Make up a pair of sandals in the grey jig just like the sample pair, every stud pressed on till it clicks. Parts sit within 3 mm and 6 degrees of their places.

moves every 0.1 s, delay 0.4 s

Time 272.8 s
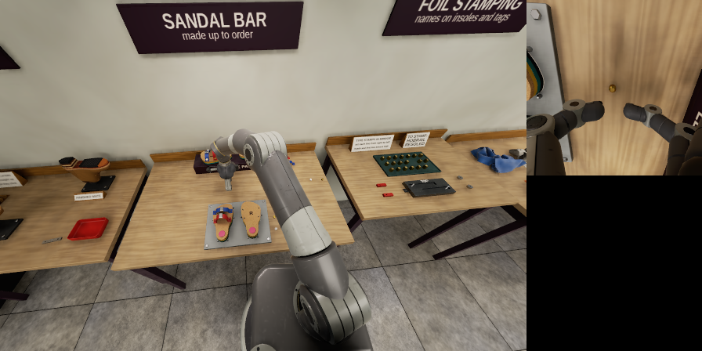C550 R449707404500600500490500599024t500475658i530625657m500522660r470625656e499585338

R500514500e500509503
R500510500
R500505500
hold
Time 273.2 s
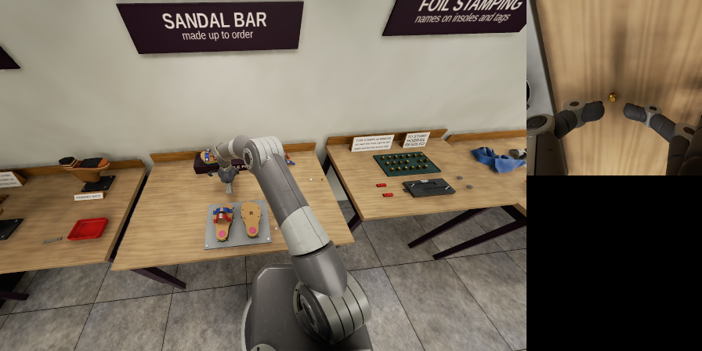C550 R449716404500600500490500599024t500475658i530625657m500522660r470625656e498589339

hold
Rt500505500m500496500
Rt500506500m500495500
Rm500495500
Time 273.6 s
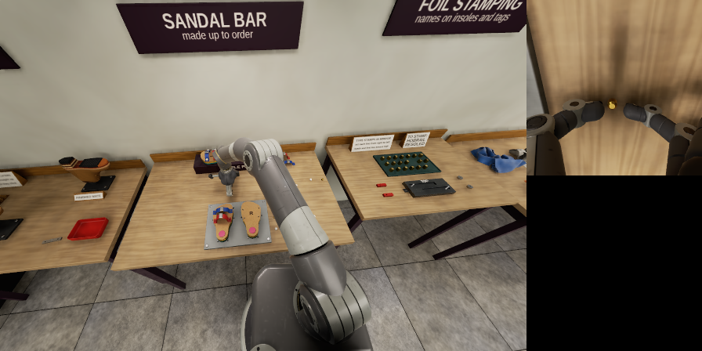C550 R449719404500600500490500599024t500475658i530625657m500522660r470625656e498592341

Rt500504500m500495500
Rt500503500m500495500
Rt500503500m500495500
Rt500503500m500495500
Rt500504500m500495500
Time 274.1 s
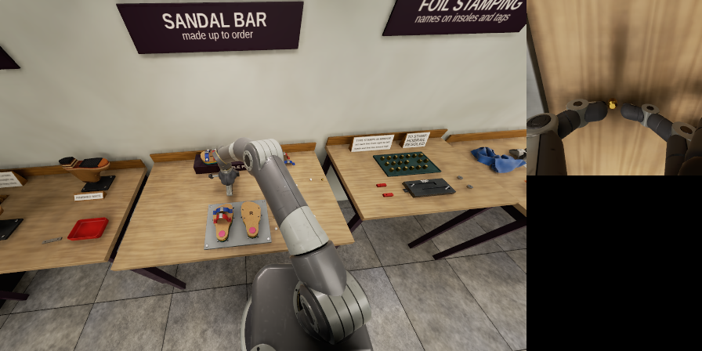C550 R449719404500600500490500599015t500480658i530625657m500518660r470625656e498592341

Rt500504500m500495500
Rt500501499i500499501m500498498r500499501
Rt500501498i500493505m500496497r500495504
Ri500493506r500493506
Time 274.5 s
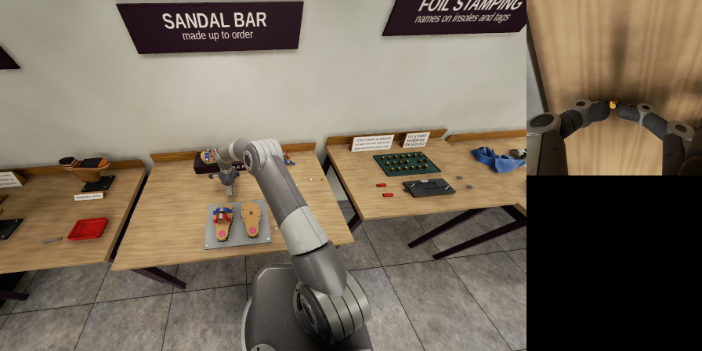C550 R449719404500600500490500599007t500483658i530625657m500513660r470625656e498592340

Rt500503498i500492506m500494497r500493506
Ri500492506r500492506
Ri500492506m500495498r500492506
R500499500i500492505
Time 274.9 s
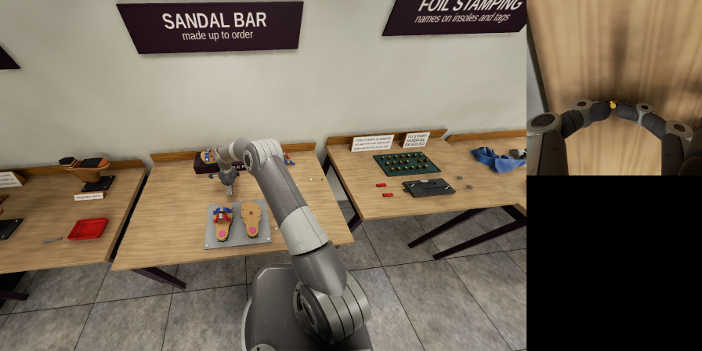C550 R449719404500600500490500599006t500483658i530623658m500512660r470624658e498592341

R500495500i500493505r500494504
R501488499
R501477496
R502469490i500498501r500497502
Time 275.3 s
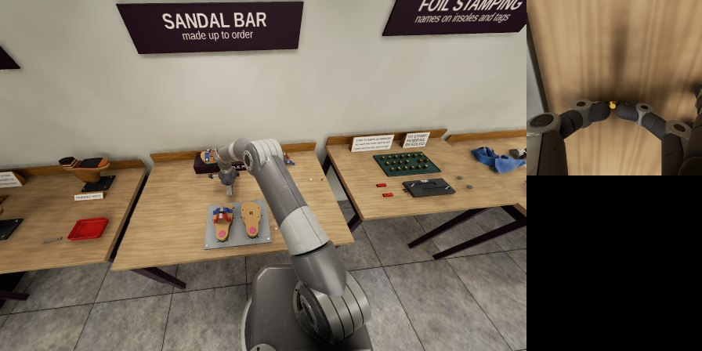C550 R449719404500600500490500599006t500483658i530613666m500512660r470614665e498592341

R503464478
R505465466
R506469457
R507476451
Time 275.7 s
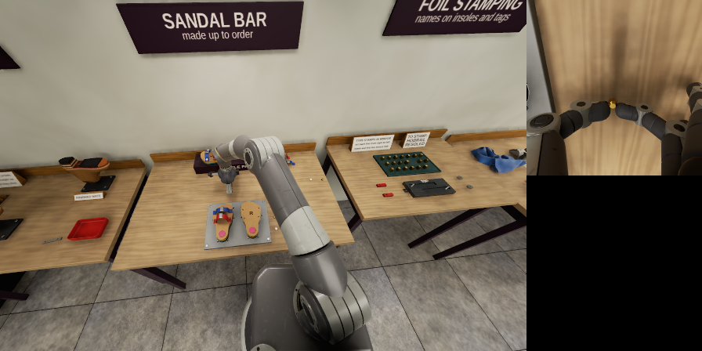C550 R449714403500600500490500599006t500483658i530606671m500512660r470609669e499588339

R508483449
R508488447
R508492446
R508496447
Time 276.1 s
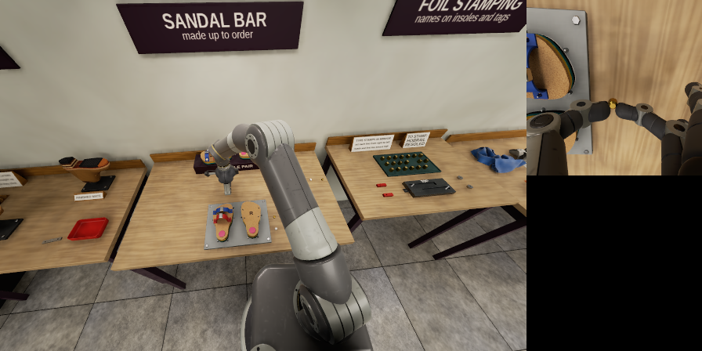C550 R451699390499600501490499599006t500483658i530605671m500512661r470607671e502569331

R507504453e502484483
R506511461e499492490
R504514476e496500497
R501513491e495505503
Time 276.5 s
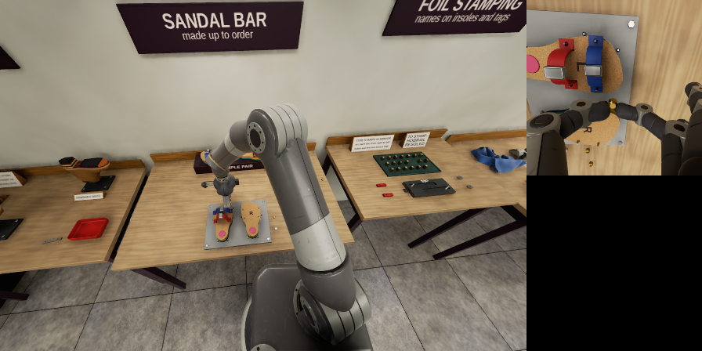C550 R454693367499600501490499599006t500483658i530605671m500512661r470607671e505553318

R500508498
hold
hold
hold
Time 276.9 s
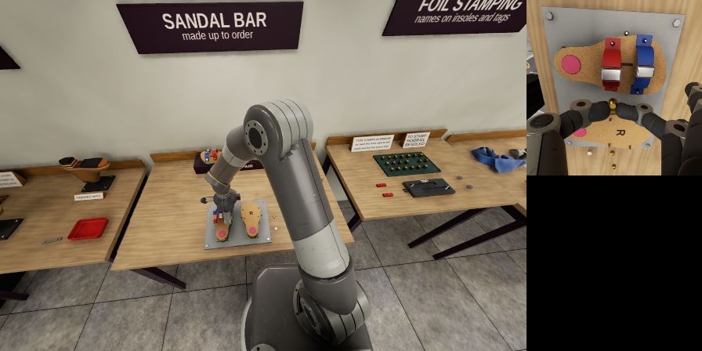C549 R457697350500600501490499599006t500483658i530605671m500512661r470606671e504549313

R498506500
R496511500
R496513500
R498511500
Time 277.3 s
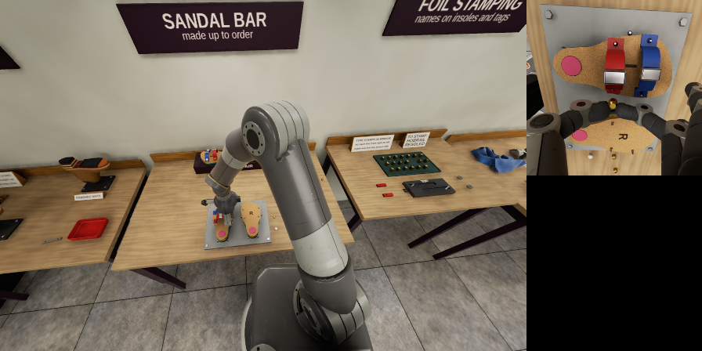C550 R457699350500600500490500599006t500483658i530605671m500512661r470606671e503550313

R500509500
R500507500
R500506500500499500500
R500506500
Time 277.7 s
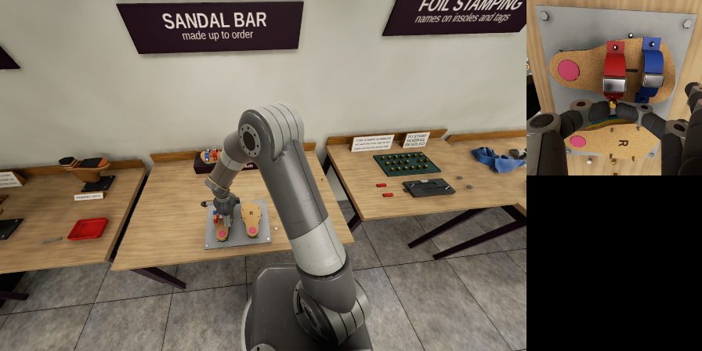C550 R456703349500600500490500599006t500483658i530605671m500512661r470606671e501553315

hold
hold
hold
Rt500503499m500496498
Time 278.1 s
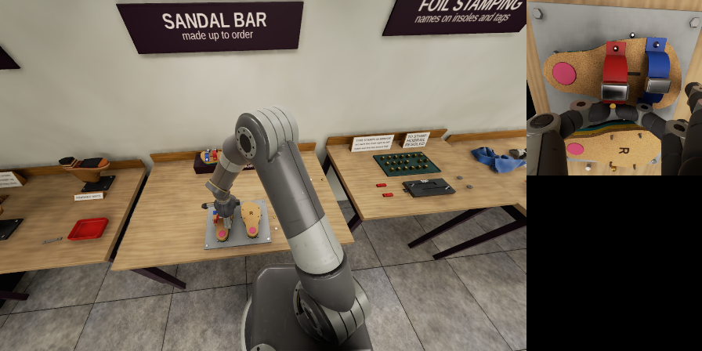C550 R456706350500600500489500599006t500483658i530605671m500512661r470606671e500555317

Rt500501500m500499500
Rt500499500m500501500
Rt500497500m500502500
Rt500496500m500504500
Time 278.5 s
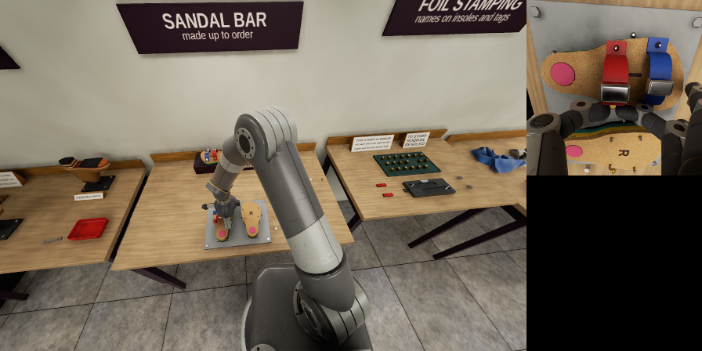C550 R456707350500600500489500599006t500483658i530605671m500512660r470606671e499555317

Rt500498500i500508495m500506500r500507495
Ri500513491m500504500r500513491
Ri500515489r500514490
Ri500512491r500511492
R501496499i500508494r500506495
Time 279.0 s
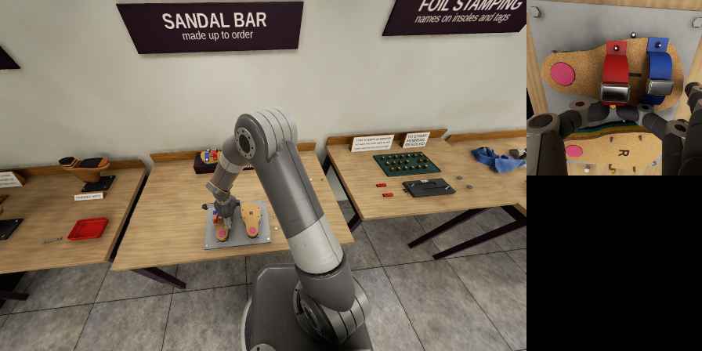C550 R456707350500600500489500599009t500481658i530605671m500513661r470606671e499555317

R501493499t500505500i500504496m500495500r500504496
Rm500494500r500503497
R500498500t500505500
R500500500t500504500i500503497m500494500
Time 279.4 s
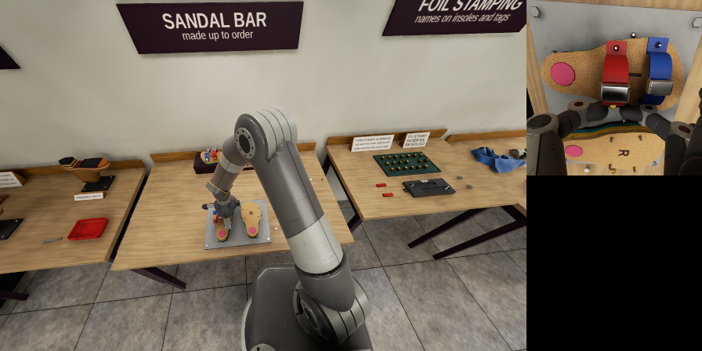C550 R456707350500600500489500599014t500480658i530620661m500517661r470621661e499555317

Rt500504500m500494500
Rt500504500
Rt500504499m500497499
R500504500t500500499
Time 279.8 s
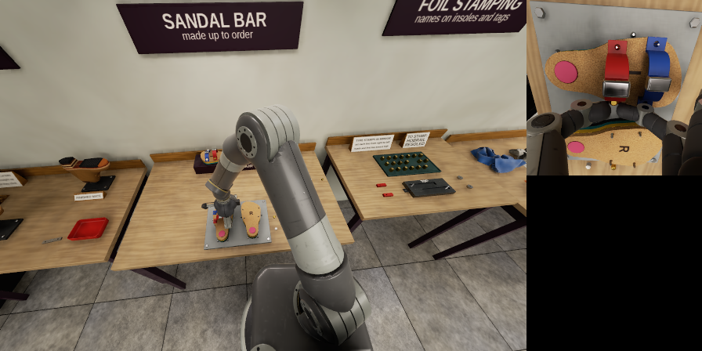C550 R456705349500600500489500599005t500484658i530620661m500512661r470621660e500554316

R501508499t500502498i500502498m500496497r500501499
R501511499i500499500r500499501
R501514499i500498502m500496499r500497503
R501516499i500498501r500496503
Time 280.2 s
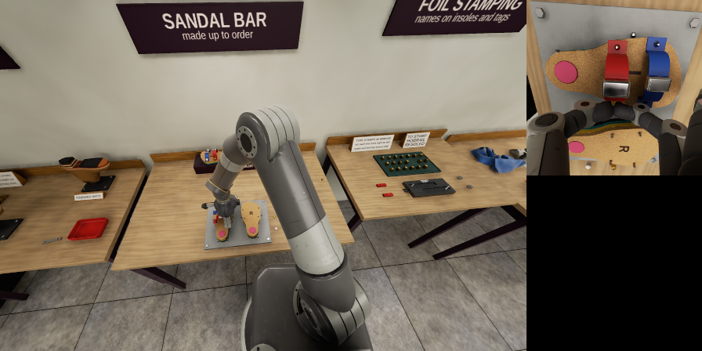C550 R456705349500600500489500599000t500488659i530620661m500508661r470621660e500554316

R501518499i500499500r500496503
R502518498i500499500r500496503
Rr500495503
Ri500504497
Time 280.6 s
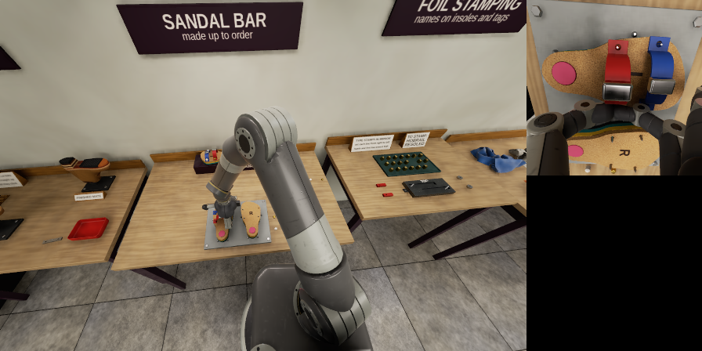C549 R455708350499600500489499599000t500488655i530616665m500507657r470618663e498556318

Rr500496503
Rr500494503
R501513498
R501509499i500505496r500498501
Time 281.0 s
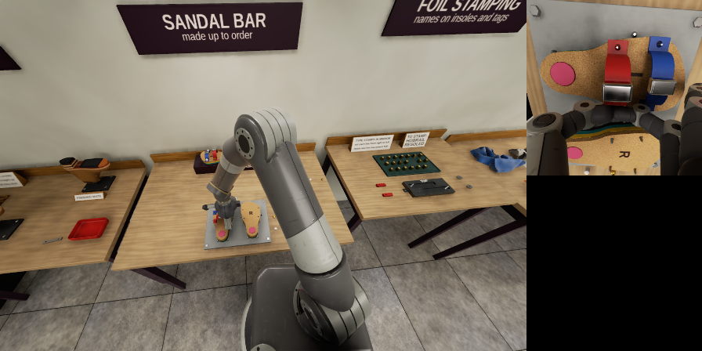C549 R455708350499600501489499599000t500488653i530609669m500507655r470614666e498556318

R501502499t500499503i500505496m500499503r500506497
R500495500t500495504i500509493m500506504r500513491
R500489500t500488503m500515503r500515489
R501484500t500489501i500514488m500515501r500512490
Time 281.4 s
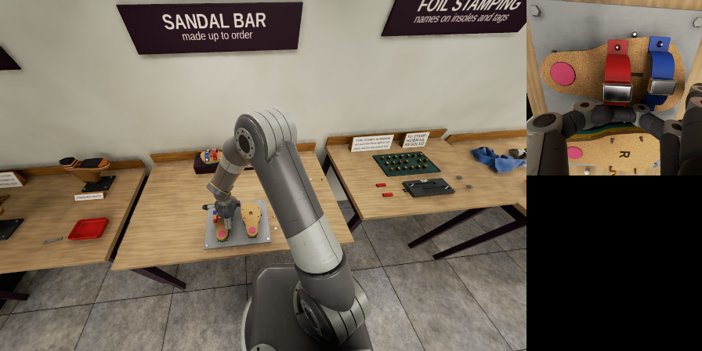C549 R455708350499600501489499599000t500488654i530610669m500507656r470606670e499556318

R508481499500501500500
R518480498500502500500r500503497
R533487496500503500500t500498500i500505496
R546495494500504500500i500505496
